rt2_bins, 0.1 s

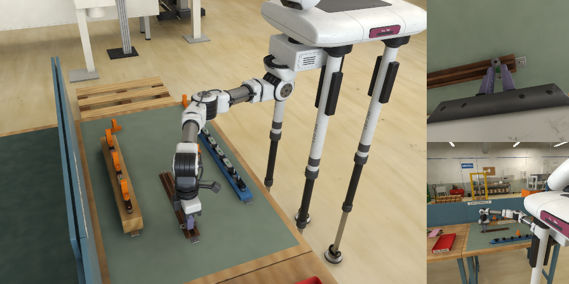R 761 407 885, 0 0 -100, 1 100 0, 17. Base. Camera 997 1178 1738, -31 -76 -57, -93 37 1

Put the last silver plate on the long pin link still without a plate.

0 122 125 135 128 128 122 255 128 128 128
